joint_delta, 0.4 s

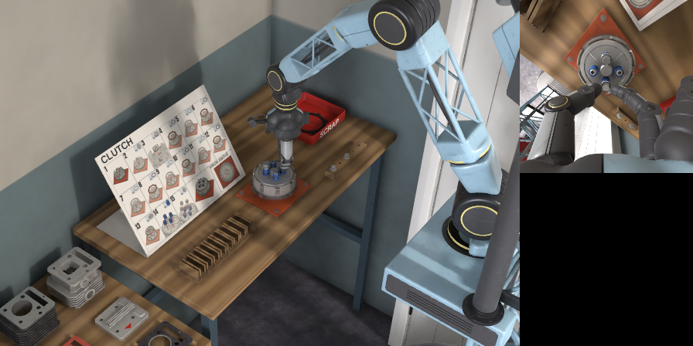R joints -20 25 -23 116 14 41 33, 634 13 120, 1 0 -100, 71 -70 1, 15, tips 0 -20 176, 30 123 159, 0 18 178, -30 123 159. Torso joints 487. Base. Camera -359 1367 1486, 47 -60 -65, -78 -63 1

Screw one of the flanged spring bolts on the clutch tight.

R593487612501430492115501t500500500i500502499m500500500r500501499 B500500500
